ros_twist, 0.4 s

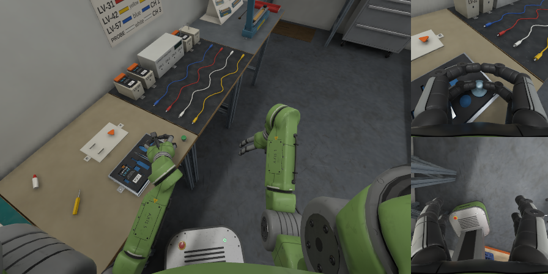R 430 -267 -3, 9 2 -100, -25 -97 -4, 126, tips 18 -74 147, 18 74 147, -18 74 147, -18 -74 147. L 494 141 52, 82 22 -53, 26 -97 0, 0, tips 18 8 130, 18 -5 130, -18 -12 131, -18 13 131. Base. Camera 101 -8 666, 54 -6 -84, -10 -99 0

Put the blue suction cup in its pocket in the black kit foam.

right_twist: {linear: {x: 0.000, y: 0.000, z: 0.000}, angular: {x: 0.00, y: 0.00, z: 0.00}}
right_gripper: {position: 0.126}
right_thumb: {thumb_x: 0.000, thumb_y: 0.000, thumb_z: 0.000}
right_index: {index_x: 0.000, index_y: 0.000, index_z: 0.000}
right_middle: {middle_x: 0.000, middle_y: 0.000, middle_z: 0.000}
right_ring: {ring_x: 0.000, ring_y: 0.000, ring_z: 0.000}
left_twist: {linear: {x: 0.000, y: 0.002, z: -0.026}, angular: {x: 0.00, y: 0.00, z: 0.00}}
left_gripper: {position: 0.000}
left_thumb: {thumb_x: 0.000, thumb_y: 0.000, thumb_z: 0.000}
left_index: {index_x: 0.000, index_y: 0.000, index_z: 0.000}
left_middle: {middle_x: 0.000, middle_y: 0.000, middle_z: 0.000}
left_ring: {ring_x: 0.000, ring_y: 0.000, ring_z: 0.000}
cmd_vel: {linear: {x: 0.000, y: 0.000}, angular: {z: 0.000}}
